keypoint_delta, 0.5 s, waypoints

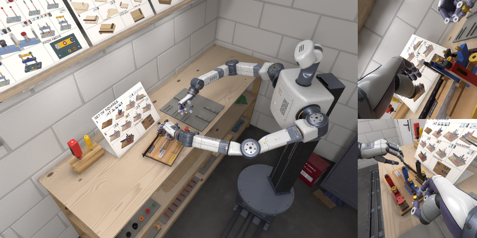R 38 1131 1199, 12 75 -65, -98 0 -18, 1, tips 18 34 107, 19 54 108, 6 45 63, -10 43 56, -22 42 51. L -95 1116 1032, -58 77 27, 36 54 -76, 18, tips 15 -31 124, 21 -64 125, 4 -63 125, -12 -64 122, -27 -66 110. Base. Camera 1253, 0 70 72, 100 1 0

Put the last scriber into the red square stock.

R484544433527460470537459468t500501499i502493496m500500501r500500500l501499501 L500500500498497504501501497t500500500i500499500l500500500 B501500500
